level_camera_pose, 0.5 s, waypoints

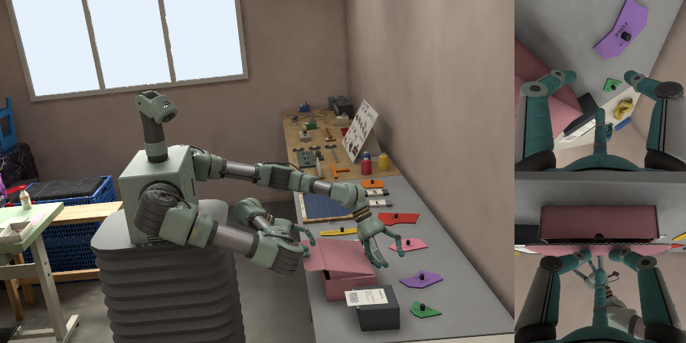R 79 803 1521, 76 65 1, 31 -38 87, 30, tips 0 -24 147, 20 11 147, -20 11 147. L 330 844 1463, 38 81 -44, 92 -29 25, 79, tips 0 47 147, 41 -23 146, -41 -24 146. Base. Camera 934, -3 32 95, 99 11 0
R520701630576565501531462587030t500500500i500500500m500500500 L583711616538581456592471525079t500500500i500500500m500500500 B500500500

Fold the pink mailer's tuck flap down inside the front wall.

R509690630577564501530462587029t500501500 L582711616538581456592471526080i501499501
